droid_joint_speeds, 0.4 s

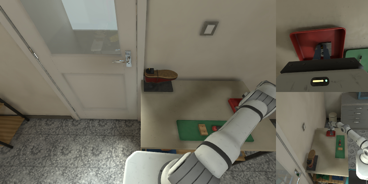R joints 48 81 36 0 63 39, 562 -551 27, 0 1 -100, -100 -5 0, 8. Torso joints 594. Base. Head 5 50. Camera 0 156 820, 64 5 -77, 8 -100 0

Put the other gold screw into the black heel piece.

[-0.01, -0.12, 0.12, 0.00, 0.00, 0.00, 0.95, 0.000, 0.000, 0.000, 0.000, 0.00, 0.00]
